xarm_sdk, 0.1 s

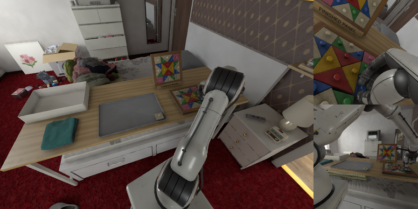R 470 -595 43, 1 -1 -100, 93 -38 1, 11, tips 21 50 177, 34 82 177, 8 83 178, -14 59 86, -30 57 78. Base. Camera 10 113 728, 60 -35 -72, -50 -86 0
arm.set_servo_cartesian([470.4, -594.8, 43.0, 179.3, 0.6, 67.9])
arm.set_gripper_position(71)
arm.move_thumb(20.9, 49.9, 177.0)
arm.move_index(33.8, 82.0, 177.4)
arm.move_middle(8.4, 83.3, 177.6)
arm.move_ring(-14.1, 58.6, 85.9)
arm.move_little(-30.1, 56.8, 77.8)
base.move(0.0, 0.0, 0.0)

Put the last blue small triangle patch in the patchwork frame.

arm.set_servo_cartesian([470.0, -595.2, 44.3, 179.4, 0.6, 67.9])
arm.set_gripper_position(103)
arm.move_thumb(21.0, 48.1, 177.0)
arm.move_index(33.9, 85.3, 177.5)
arm.move_middle(8.4, 85.9, 177.6)
arm.move_ring(-14.3, 58.8, 85.9)
arm.move_little(-30.0, 57.3, 77.0)
base.move(-0.1, 0.0, 0.0)
